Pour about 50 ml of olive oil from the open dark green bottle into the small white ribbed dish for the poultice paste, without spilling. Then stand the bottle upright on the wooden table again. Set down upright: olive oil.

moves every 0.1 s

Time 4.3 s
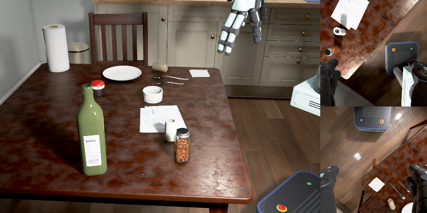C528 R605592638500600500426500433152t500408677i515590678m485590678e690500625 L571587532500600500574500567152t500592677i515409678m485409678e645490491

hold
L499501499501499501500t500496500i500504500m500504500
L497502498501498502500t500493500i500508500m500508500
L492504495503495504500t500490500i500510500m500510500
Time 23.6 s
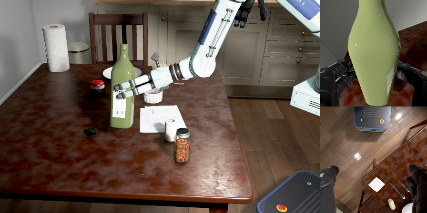C528 R605592638500600500426500433152t500408677i515590678m485590678e690500625 L472628528407535502514531594070t500552676i515459678m485459678e573523514

L519506545482508503500
L517508541481507504500
L515509538481506506500
L514510533481505506500
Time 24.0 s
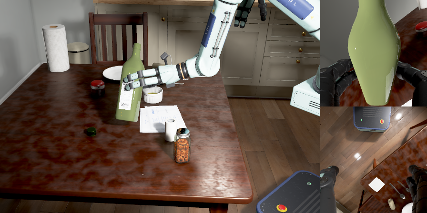C528 R605592638500600500426500433152t500408677i515590678m485590678e690500625 L478633545405531503520555581070t500552676i515459678m485459678e570526527

L513511531481505506500
L511510526481504506500
L510510523481504507500
L509510519481503507500
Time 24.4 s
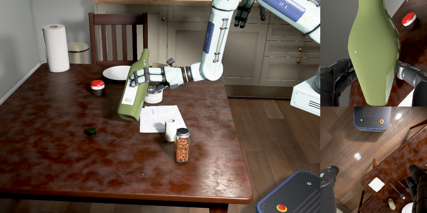C528 R605592638500600500426500433152t500408677i515590678m485590678e690500625 L482638555403524501520576562070t500552676i515459678m485459678e567533540

L508510516481502507500
L505509512481501508500
L504508508481500508500
L502508504484500506500
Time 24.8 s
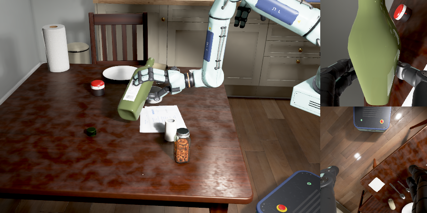C528 R605592638500600500426500433152t500408677i515590678m485590678e690500625 L483642560401516497513591539070t500552676i515459678m485459678e565543552

L501506501487500505500
L501504500490500504500
L501502500494500503500
L501500500
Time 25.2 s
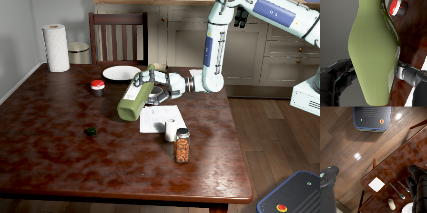C528 R605592638500600500426500433152t500408677i515590678m485590678e690500625 L483645560401511495510595529070t500552676i515459678m485459678e564549557

L500498499498500501500
hold
hold
hold
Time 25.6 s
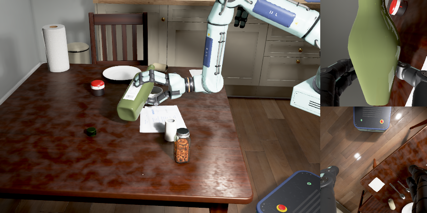C528 R605592638500600500426500433152t500408677i515590678m485590678e690500625 L483645560401511495510596528070t500552676i515459678m485459678e564549557

L501498500499500501500
L501499500498500501500
L500501500496500502500
L500503499494500502500
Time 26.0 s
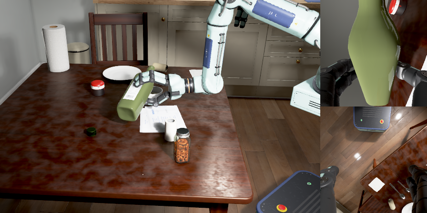C528 R605592638500600500426500433152t500408677i515590678m485590678e690500625 L483646560401510495508596525070t500552676i515459678m485459678e564550558

L501505499493500503500
L501505499493500503500
L501505500493500503500
L500504500493500503500
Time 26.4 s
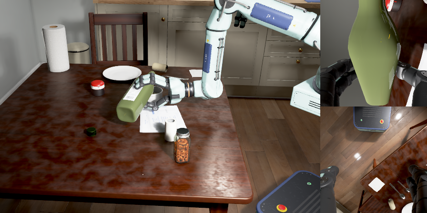C528 R605592638500600500426500433152t500408677i515590678m485590678e690500625 L483649559400506494505599516070t500552676i515459678m485459678e563555561

L500504500493500503500
L501503499494500502500
L501502499495500502500
L501501500495500502500
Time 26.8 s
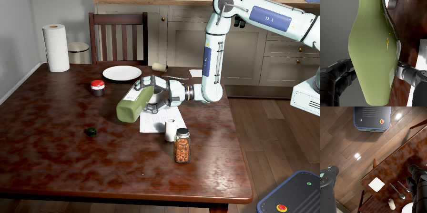C528 R605592638500600500426500433152t500408677i515590678m485590678e690500625 L483651559400504494503600509070t500552676i515459678m485459678e563559563

L500499500495500502500
L500497500495500502500
L501496500496500502500
L501496501497500502500
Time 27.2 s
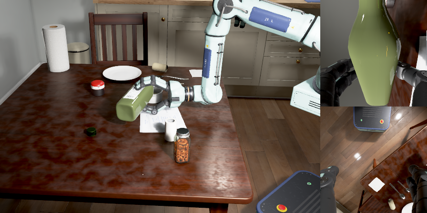C528 R605592638500600500426500433152t500408677i515590678m485590678e690500625 L483650559400502494501600503070t500552676i515459678m485459678e563561564

L501496501497500501500
L501495500497500501500
L501495500
L500495500498500501500
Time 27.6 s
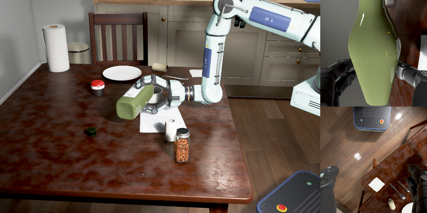C528 R605592638500600500426500433152t500408677i515590678m485590678e690500625 L483650559400501494501600501070t500552676i515459678m485459678e564561565

L500496500498500501500
hold
L501497500499500501500
hold
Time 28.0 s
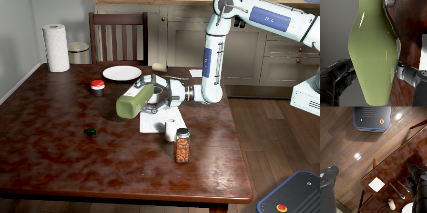C528 R605592638500600500426500433152t500408677i515590678m485590678e690500625 L483649559400500494500600499070t500552676i515459678m485459678e564561565

hold
hold
hold
hold
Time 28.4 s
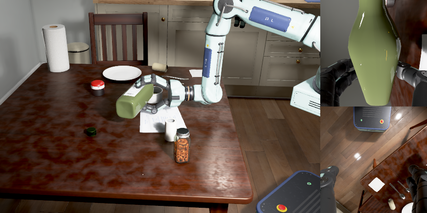C528 R605592638500600500426500433152t500408677i515590678m485590678e690500625 L483649559400500494500600499070t500552676i515459678m485459678e564561565

hold
hold
hold
hold
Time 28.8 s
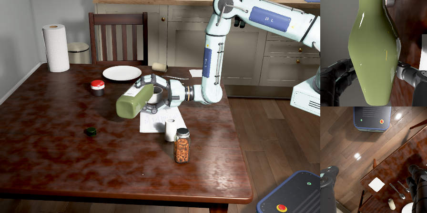C528 R605592638500600500426500433152t500408677i515590678m485590678e690500625 L483649559400500494500600499070t500552676i515459678m485459678e564561565

hold
hold
hold
hold
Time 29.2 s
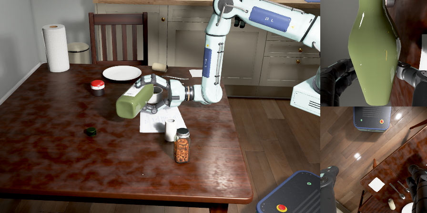C528 R605592638500600500426500433152t500408677i515590678m485590678e690500625 L483649559400500494500600499070t500552676i515459678m485459678e564561565

hold
hold
hold
hold
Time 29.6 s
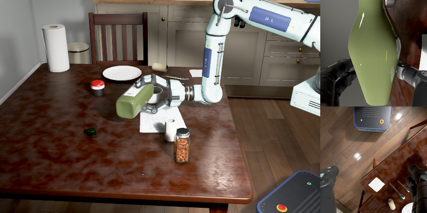C528 R605592638500600500426500433152t500408677i515590678m485590678e690500625 L483649559400500494500600499070t500552676i515459678m485459678e564561565

hold
L500501500504500499500
L500503500509500497500
L501495500513500495500
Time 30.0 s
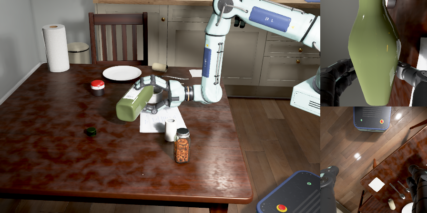C528 R605592638500600500426500433152t500408677i515590678m485590678e690500625 L483651559400503494503600508070t500552676i515459678m485459678e563560564

L502485501516500494500
L501478501518500494500
L501478501518500493500
L500481499517500493500
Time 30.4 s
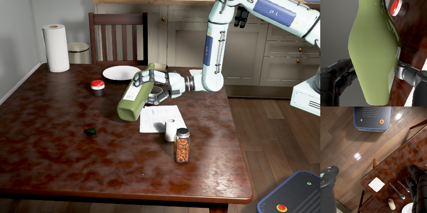C528 R605592638500600500426500433152t500408677i515590678m485590678e690500625 L483643560401514496512593534070t500552676i515460678m485459678e565548557

L499484497517500494500
L498486493517500494500
L497486490517499494500
L495487485517498494500
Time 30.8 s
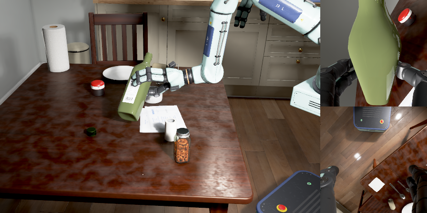C528 R605592638500600500426500433152t500408677i515590678m485590678e690500625 L482639556403523500519580557070t500552676i515459678m485459678e566537547

L494487484517498494500
L492486479517497495500
L492485476517497495500
L491485473518496495500
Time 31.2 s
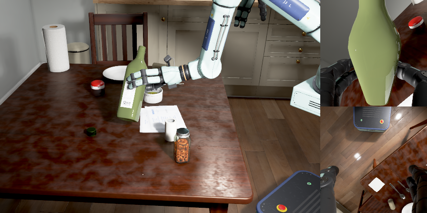C528 R605592638500600500426500433152t500408677i515590678m485590678e690500625 L479634548405530502521560577070t500552676i515459678m485459678e568530534

L489485470517496495500
L487485466517495496500
L486486462517494496500
L485489459517493496500
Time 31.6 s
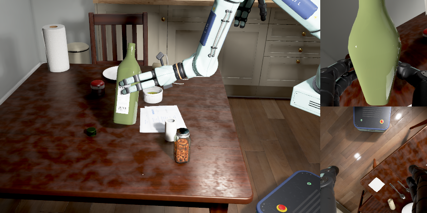C528 R605592638500600500426500433152t500408677i515590678m485590678e690500625 L474630533406535503517537591070t500552676i515459678m485459678e571524521

L483491456517492497500
L482494453516492498500
L481496450516491499500
L482497448514491499500
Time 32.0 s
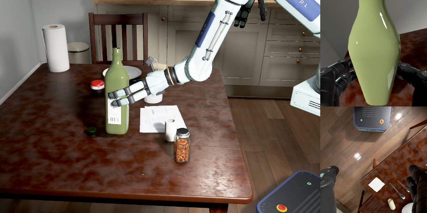C528 R605592638500600500426500433152t500408677i515590678m485590678e690500625 L466629512407537500505514599070t500552676i515459678m485459678e572524509

L481497448512490499500
L481498449509490500500
L481501449507490501500
L482506450504491501500
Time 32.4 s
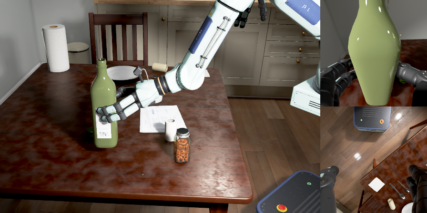C528 R605592638500600500426500433152t500408677i515590678m485590678e690500625 L459630490408537492491501600070t500552676i515459678m485459678e571528501

L482509452501491500500
L485515458500491500500
L488518467500493501500
L493518479500496501500
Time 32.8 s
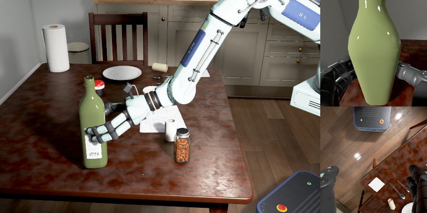C528 R605592638500600500426500433152t500408677i515590678m485590678e690500625 L453638474409537482481500598070t500552676i515459678m485459678e566537497

L497513491
L500506498499499500500
L501502501
L502500501500499500500
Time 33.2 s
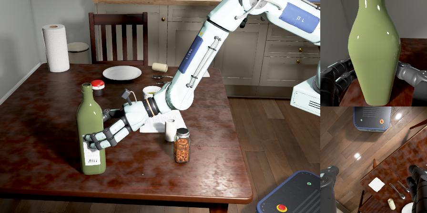C528 R605592638500600500426500433152t500408677i515590678m485590678e690500625 L452641472409537481480501598070t500552676i515459678m485459678e564541496

hold
hold
hold
L501498500
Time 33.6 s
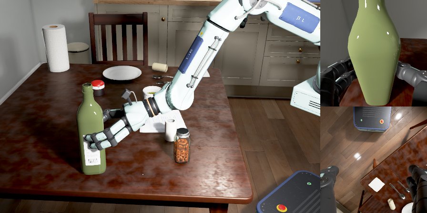C528 R605592638500600500426500433152t500408677i515590678m485590678e690500625 L452641472409537481479500598070t500552676i515459678m485459678e564541496

hold
hold
hold
L500499500t500480498i500514498m500514498
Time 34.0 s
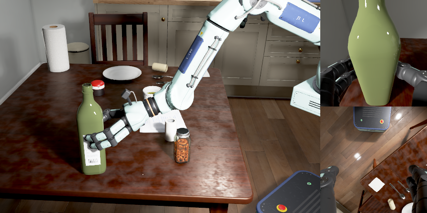C528 R605592638500600500426500433152t500408677i515590678m485590678e690500625 L452641472409537481479500598070t500552676i515459678m485459678e564541496

Lt500497500i500502500m500502500
L501499501t500501500i500499500m500499500
L501499501
Lt500501500
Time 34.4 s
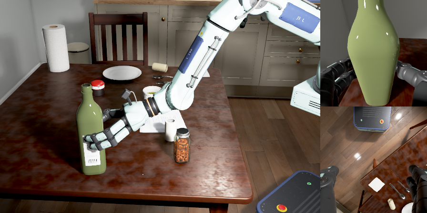C528 R605592638500600500426500433152t500408677i515590678m485590678e690500625 L452641472409537481479500598075t500553677i515456678m485456678e564541496

Lt500501500i500500499m500500499
Lt500504500i500497500m500497500
Lt500508500i500489500m500489500
Lt500508500i500485500m500486500
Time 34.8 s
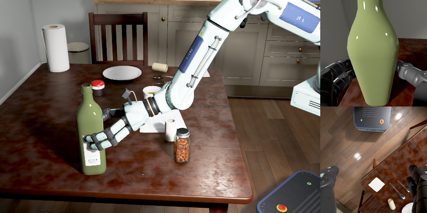C528 R605592638500600500426500433152t500408677i515590678m485590678e690500625 L452640472409537481479500598086t500559677i515450678m485450678e564541496

Lt500504500i500490500m500490500
Lm500496500
Lt500498500
L502500500t500497500
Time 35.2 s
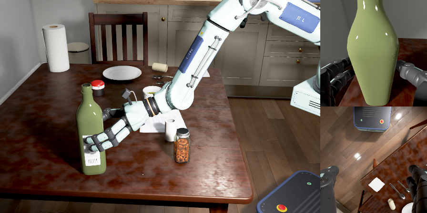C528 R605592638500600500426500433152t500408677i515590678m485590678e690500625 L452640472409537481479500598095t500560677i515443678m485443678e564541496

L506499501
L514495503
L523489505
L532483506
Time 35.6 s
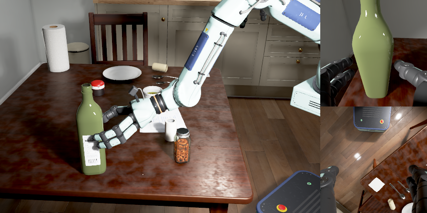C528 R605592638500600500426500433152t500408677i515590678m485590678e690500625 L459638474409537481479500598093t500559677i515443678m485443678e567537496

L539479506
L542476507
L542474507
L539475507
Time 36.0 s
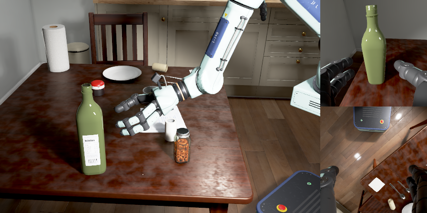C528 R605592638500600500426500433152t500408677i515590678m485590678e690500625 L476628477409537480479501598093t500559677i515443678m485443678e576523496

L534478506
L526482505
L517487504
L509492502
